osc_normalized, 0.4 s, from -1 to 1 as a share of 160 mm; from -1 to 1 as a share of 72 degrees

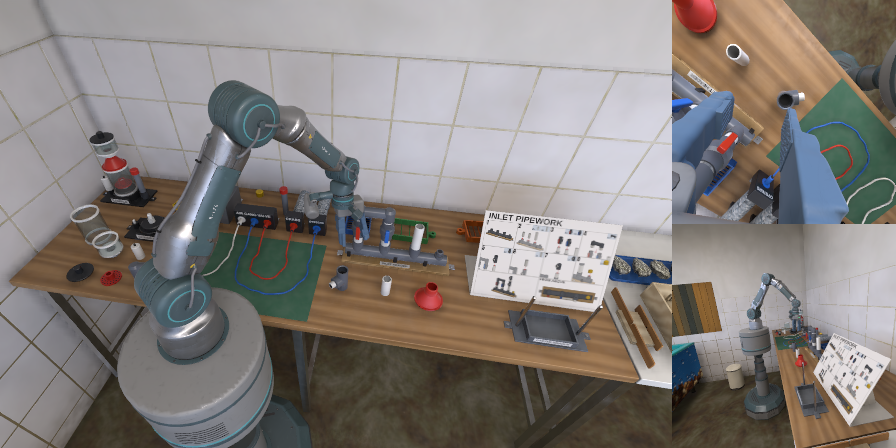R 275 -444 216, -18 -1 -98, -9 100 0, 60. Base. Camera -513 -248 1031, 72 -15 -68, -20 -98 1

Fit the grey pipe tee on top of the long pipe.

[-0.125, 0.138, -0.449, -0.005, 0.024, 0.259, -0.33, 0.000, 0.000, 0.000]
